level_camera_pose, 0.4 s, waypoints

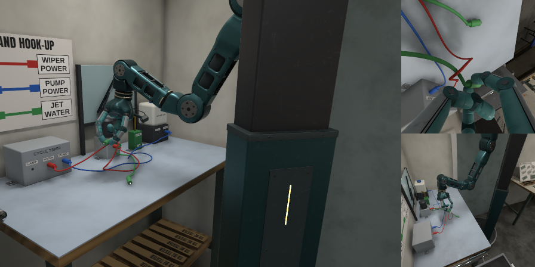R -288 262 895, -19 81 -56, 0 -57 -82, 23, tips 0 30 106, 13 7 150, -13 7 150. Base. Camera 391, 1 24 97, 100 -5 0
R428566474481581444500443418023t500500500i500500500m500500500 B500500500

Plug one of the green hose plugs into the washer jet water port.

R435563489451576457473440425008i484491490m516491490
